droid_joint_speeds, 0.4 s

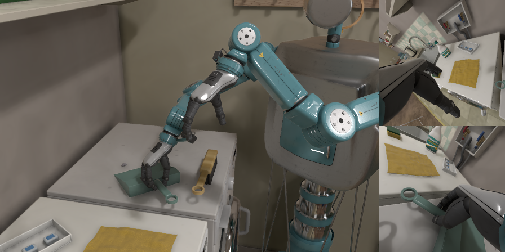R joints 43 50 -48 104 34 -64 61, 542 -260 38, 4 20 -98, 98 -20 0, 18, tips 15 27 124, 21 60 125, 4 61 125. L joints 84 -9 -40 77 21 -113 46, 560 -24 324, 0 0 -100, -100 0 0, 96, tips 15 12 123, 21 -106 124, 4 -106 125. Torso joints 327. Camera 1088 539 665, -59 -70 -40, -76 65 0

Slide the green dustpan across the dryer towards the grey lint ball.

[-0.01, -0.01, 0.00, -0.01, -0.01, 0.01, 0.00, 0.81, -0.008, -0.068, 0.022, 0.002, 0.047, 0.017, -0.001, 0.022, 0.008, 0.00, 0.00, 0.00, 0.00, 0.00, 0.00, 0.00, 0.00, 0.000, 0.000, 0.000, 0.000, 0.000, 0.000, 0.000, 0.000, 0.000, 0.000]
